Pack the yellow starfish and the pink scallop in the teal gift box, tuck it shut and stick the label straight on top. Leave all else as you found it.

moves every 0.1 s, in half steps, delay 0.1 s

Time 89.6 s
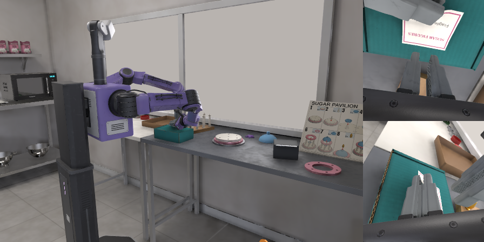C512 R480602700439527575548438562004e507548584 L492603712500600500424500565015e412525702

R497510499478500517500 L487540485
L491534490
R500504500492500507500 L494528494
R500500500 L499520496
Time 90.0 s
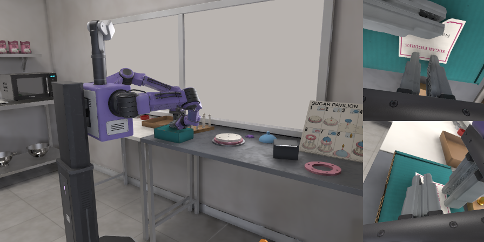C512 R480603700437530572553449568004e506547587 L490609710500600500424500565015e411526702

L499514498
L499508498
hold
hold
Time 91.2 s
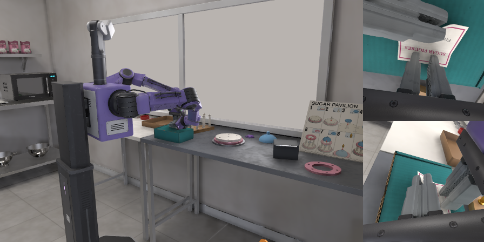C512 R480603700437530571554450568004e506547587 L490610710500600500424500565015e412526703

hold
hold
hold
hold
R508496491
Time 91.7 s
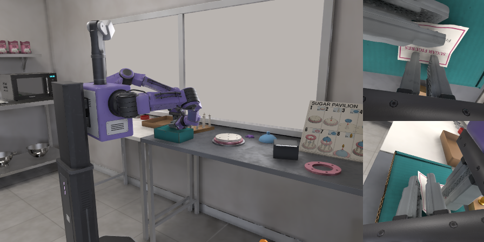C512 R480603700437530571553450568013e506547587 L490610710500600500424500564015e412526703

R522488476
R536480461
R544474453
R546464448
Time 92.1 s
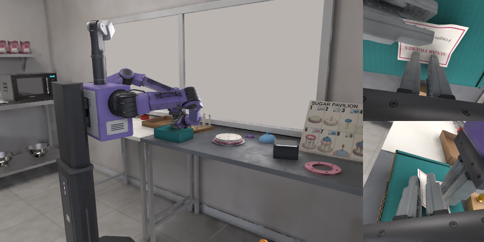C512 R483602697437530572554450568013e507545584 L490610710500600500424500564015e412526703

R550446445
R554430439 L499504498e497508505
R559416433 L499498498
R554418437 L489494497499500503500
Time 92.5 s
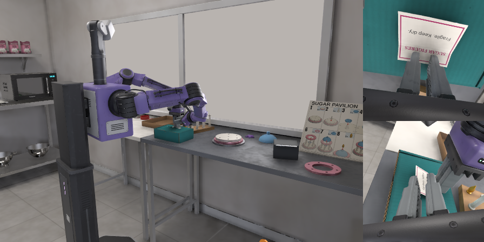C512 R491594688437530572554450568013e510539575 L490610710500600500424500564015e411526703

R544428446 L470492493500500506500
R528450464 L462496491500500506500
R515472481 L470510493
L487516498498500501500
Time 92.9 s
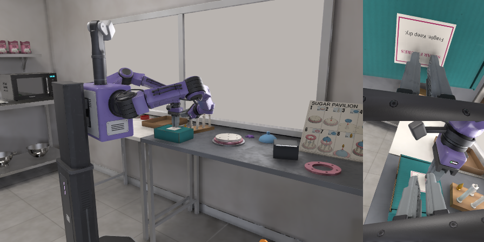C512 R499581678437530572554450568013e511532565 L486610708498600500424498565015e409525704

L497514499494500495500
L500506500494500494500
L498498501494500494500
L508492491498500501500
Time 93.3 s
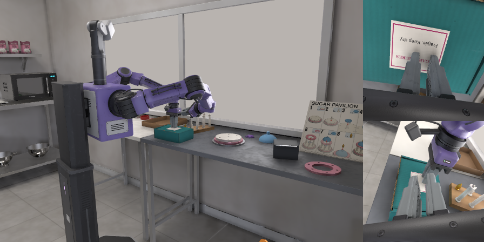C512 R500580677437530571553450568013e511531565 L485611708500600498424501564015e407524705

L526492477504500507500
L536498468507500508500
L528510475506500506500
L513516488508500500500
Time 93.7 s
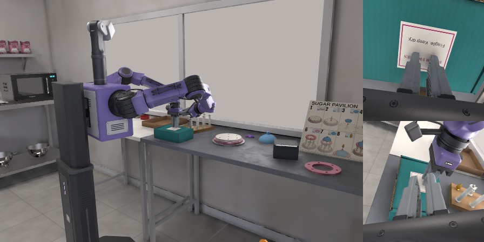C512 R500580678437530571553450568013e511531565 L488610705498600499424499564015e411524702

L502512499515500489500e492486500
L498506501516500484500
L498496501
L491492492505502496500
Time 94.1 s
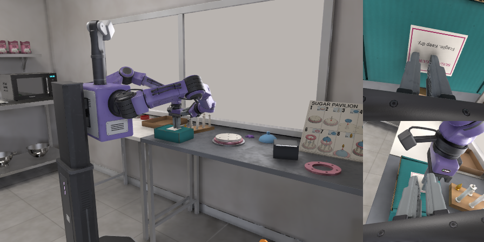C512 R500580677437530571553450568013e511531565 L490611704502600506423497564015e412523701

L478492476
L471500469
L478510476
L488516487497500497500
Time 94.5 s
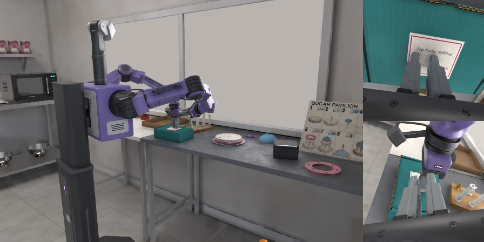C512 R500580678437530571554450568013e511531565 L487610701503600509424497565015e409519701

L497512497494500494500
L500510500488500495500
L500510500481500506500
L498506501479500513500
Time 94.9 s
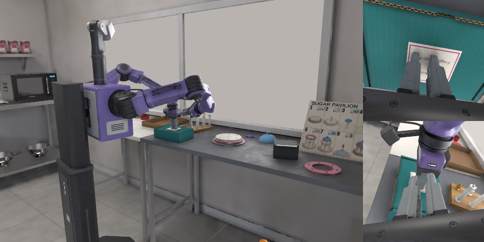C512 R500580677437530571553450568013e511531565 L486611699506600506424501565015e408518702

L500498500
L490492509499500504500
L472492524518500497500e475472506
L465496530523500493500
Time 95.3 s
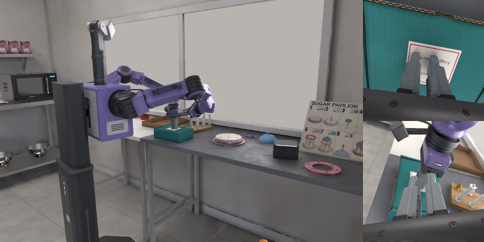C512 R500580678437530571554450568013e511531565 L485611700501600497424502564015e408521703

L471508522519500494500
L487514511507500496500
L497514503498500492500
L501510502489500497500
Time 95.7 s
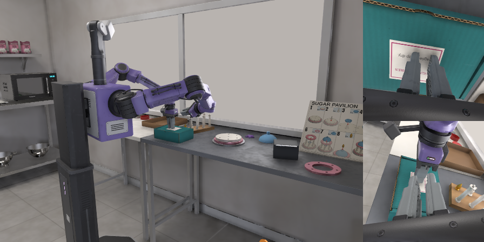C512 R500580677437530571553450568013e511531565 L481611703504600508424498564015e404517704

L501510504481500506500
L501504502479500513500
L501490502
L501486502
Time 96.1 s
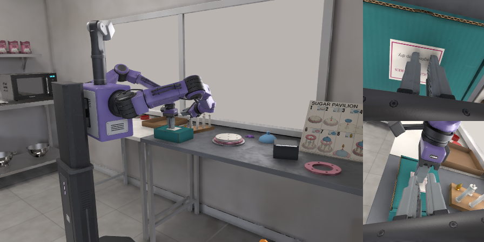C512 R500580677437530571553450568013e511531565 L481611703503600500423502564015e403520706

L502486499
hold
L499496498
hold
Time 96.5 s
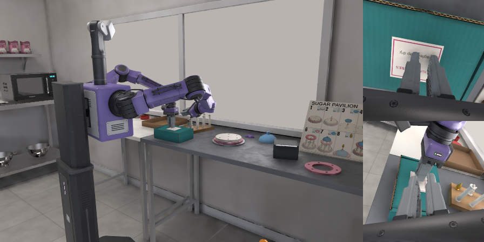C512 R500580677437530571553450568013e511531565 L481609704501600497424503564015e404520706

hold
R498494494500500500540 L500476500500500500540
R496486487500500500540 L498452501500500500540
R495478478500500500540 L485420498500500500540e469464501
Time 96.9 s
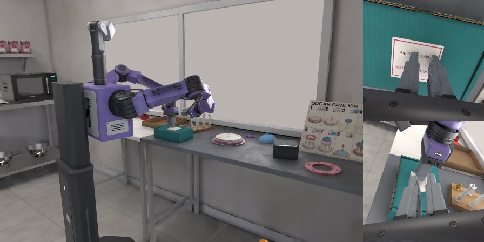C512 R500580677437530571554450568015e511531564 L481608704501600497424503564033e403520706

R496472474500500500534 L465406496500500500525e450454507
R495470472 L440406496
R494472475 L423418495
R493478479 L425438494
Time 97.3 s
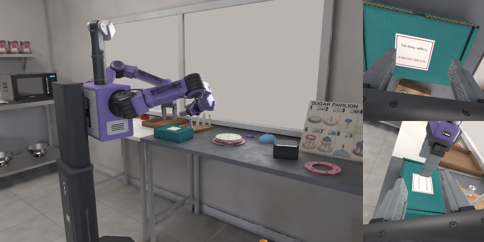C512 R499576674437530572554450568055e510528560 L476594703501600497424503564080e396512707

R495484485 L439456494
R499490490 L463474497
hold
hold
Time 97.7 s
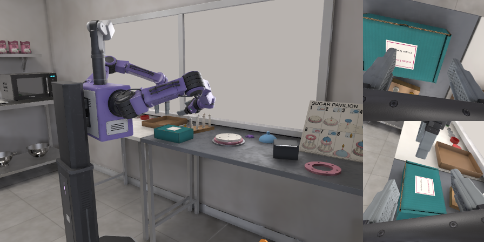C512 R498573670437530572554450568080e510526557 L466585702502600497424503564080e385506708

hold
hold
hold
hold
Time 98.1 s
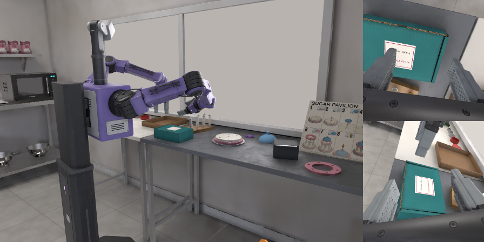C512 R499573670437530571554450568080e510526556 L465585702501600497423503564080e384506708

hold
hold
hold
hold
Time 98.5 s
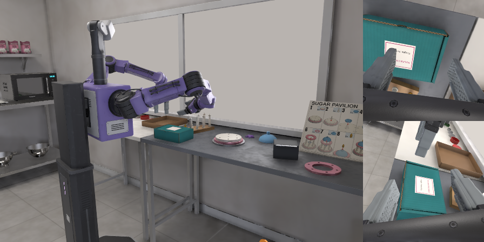C512 R499573670437530571554450568080e510526556 L465585702501600497424503564080e384506708

hold
hold
hold
hold
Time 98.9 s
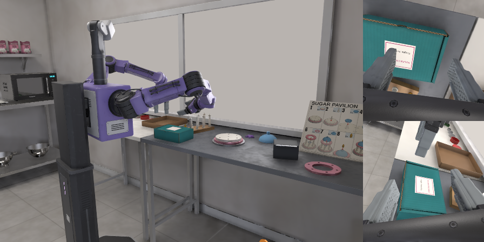C512 R499573670437530571554450568080e510526556 L465585702501600497424503564080e384506708

done
